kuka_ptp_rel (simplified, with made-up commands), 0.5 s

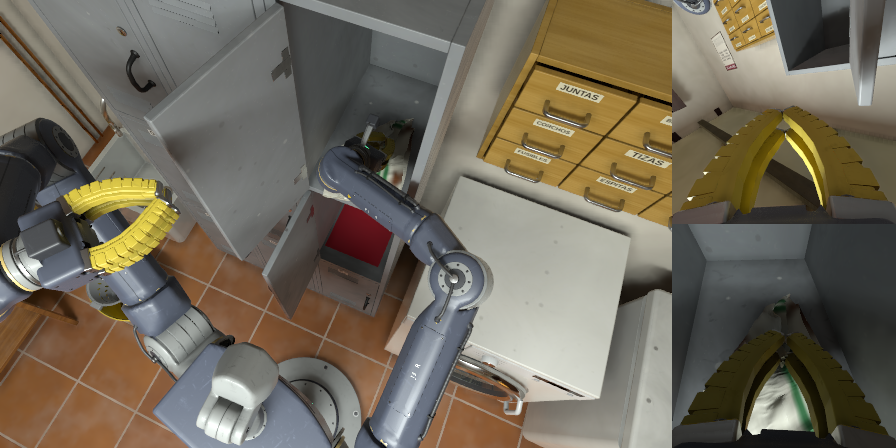R joints 115 -5 -103 83 -146 92 68, 707 167 1270, 82 1 -57, 0 -100 -1, 1. L joints 158 45 -49 115 134 -117 -85, 193 178 1763, 90 -43 3, 42 89 17, 0. Camera 131 -128 2229, 31 25 -92, 60 -80 -1

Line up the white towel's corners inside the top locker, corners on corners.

R: PTP_REL {A1 0.85, A2 0.11, A3 0.69, A4 -0.71, A5 1.01, A6 -0.66, A7 -2.08}
R: GRIP(0.0)
L: GRIP(0.3)
